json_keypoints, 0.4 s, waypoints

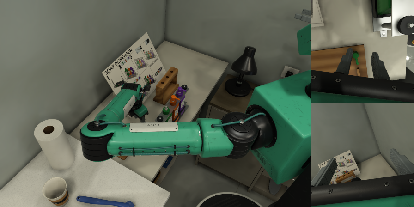R 499 -386 532, 89 46 -7, 43 -87 -22, 110. L 508 399 148, 5 -16 -99, -95 -32 0, 38. Base. Camera -261 656 1136, 62 -27 -74, -39 -92 1
{"right": {"points": [392.4, -441.2, 540.1, 470.5, -329.4, 545.7, 527.0, -443.1, 517.6]}, "left": {"points": [501.3, 418.3, 266.7, 480.1, 389.9, 148.4, 535.4, 408.5, 148.4]}, "base": [0.0, 0.0, 0.000]}

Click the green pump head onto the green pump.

{"right": {"points": [392.7, -440.5, 539.8, 471.0, -328.8, 545.5, 527.3, -442.5, 517.4]}, "left": {"points": [482.8, 473.4, 191.0, 474.9, 435.0, 73.3, 523.1, 474.6, 73.7]}}
